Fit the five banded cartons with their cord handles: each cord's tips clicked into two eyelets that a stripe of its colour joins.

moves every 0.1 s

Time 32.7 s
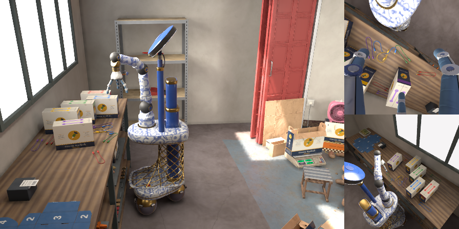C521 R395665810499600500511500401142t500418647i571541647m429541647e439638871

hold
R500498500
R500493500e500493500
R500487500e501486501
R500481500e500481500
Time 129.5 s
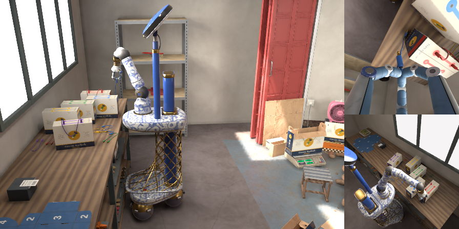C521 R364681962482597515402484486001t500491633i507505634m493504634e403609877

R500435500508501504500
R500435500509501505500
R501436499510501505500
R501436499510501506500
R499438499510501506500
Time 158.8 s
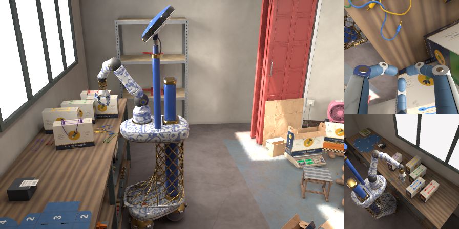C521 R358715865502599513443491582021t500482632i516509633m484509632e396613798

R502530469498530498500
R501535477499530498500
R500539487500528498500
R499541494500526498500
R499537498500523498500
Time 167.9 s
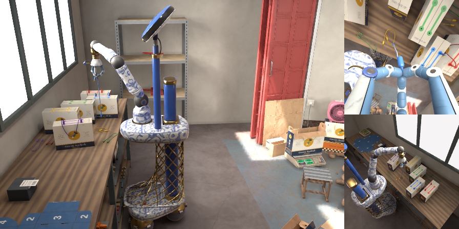C521 R347650859496600502500498600002t500493634i507506634m492505630e402610800

R497490501501485501500
R497487502501481501500
R496485503502477502500
R495483503503473502500i494495496
R494481503504470502500t500505497m501499500
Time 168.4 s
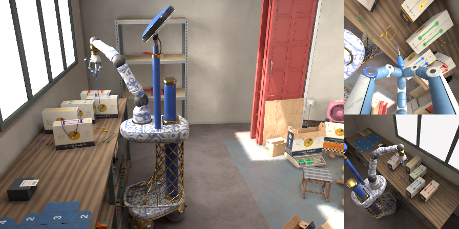C521 R345642861493600504458493591002t500493634i507506634m492505630e403608804

R494480504505469503500t500505496i493494495m501499499
R493480504505469503500t500506496i492494494m502498499
R493481504506469504500t500507495i491493493m502498498
R492482505508469504500i490493493m503498498
R493481505509469505500
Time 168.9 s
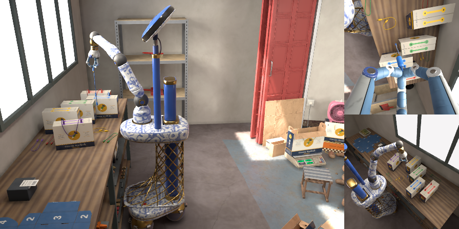C521 R340631863483598510416480550001t500493634i507506634m493504630e405607810

R492482504510469505500
R491483505511470505500e505498501
R491482505513470505500
R491482505514471505500
R491482505514471504500
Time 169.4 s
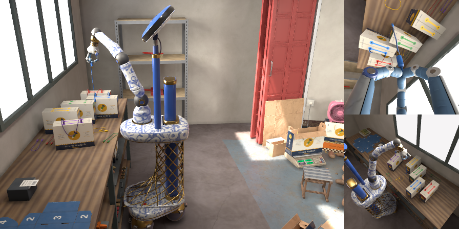C521 R335621866467593518406468491001t500493634i507506634m493504630e409606811

R491483505515472504500
R492484506516473503500
R495484508517474502500
R499486513517477501500
R503489518516481500500
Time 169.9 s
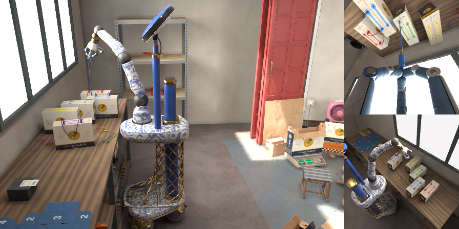C521 R332613871454585526424478439001t500493634i507506634m493504630e413604812

R509492524514485498500
R515495530513488497500
R520498535512492497500
R525500539510495496500
R529502543509498495500
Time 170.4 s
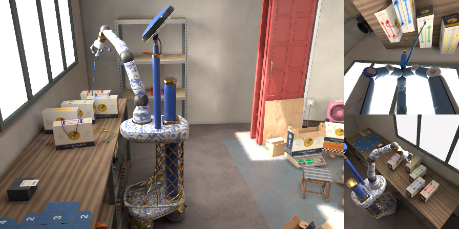C521 R343611890455581537435498424001t500493634i507506634m493504630e417603816

R529505544507500495500
R528504539506501495500
R524503533505502496500i492493494m502499499
R519503527504502497500i491493493m502499498
R515502522504501497500t500505497i493494495m500499500
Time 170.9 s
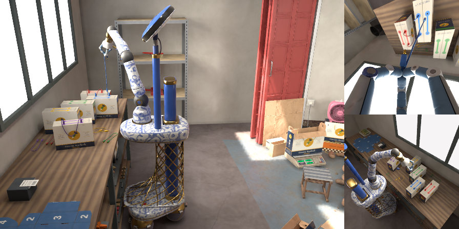C521 R356613909462581545434510425001t500493634i507506634m493505630e417604821

R510501515503501498500t500504497i494495496m499500500
R507501509
hold
hold
R500499500
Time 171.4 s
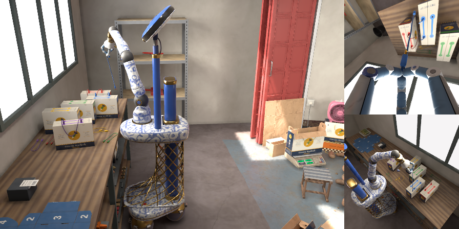C521 R359614913463581546434512426002t500493634i507506634m492505630e416604822

hold
hold
hold
hold
hold
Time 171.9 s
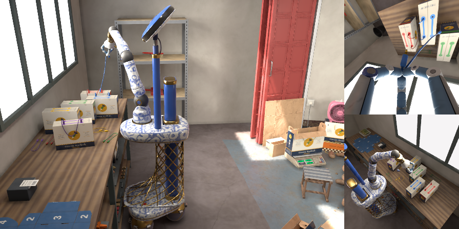C521 R359614913463581547434512426002t500493634i507506634m492505630e416605822

hold
hold
hold
hold
hold
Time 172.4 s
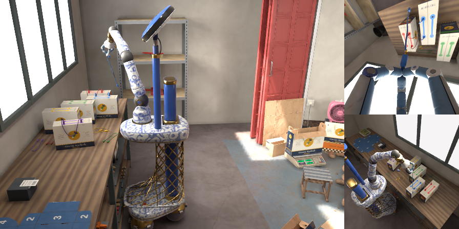C521 R359614913463581547434512426002t500493634i507506634m492505630e416605822

hold
hold
hold
hold
hold
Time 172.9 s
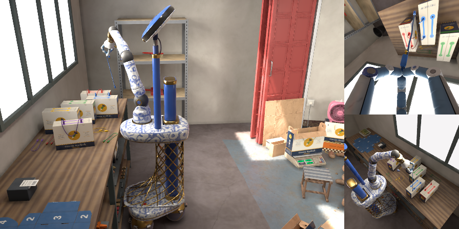C521 R359614913463581547434512426002t500493634i507506634m492505630e416605822

hold
hold
hold
hold
hold
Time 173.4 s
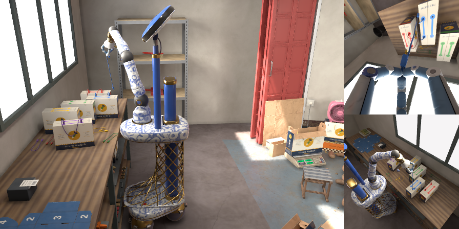C521 R359614913463581547434512426002t500493634i507506634m492505630e416605822

hold
hold
hold
hold
hold
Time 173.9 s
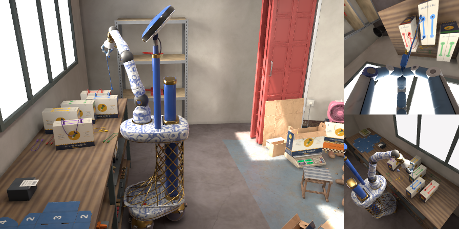C521 R359614913463581547434512426002t500493634i507506634m492505630e416605822

hold
hold
hold
hold
hold
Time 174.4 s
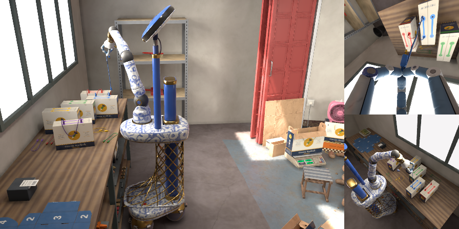C521 R359614913463581547434512426002t500493634i507506634m492505630e416605822

hold
hold
hold
hold
hold
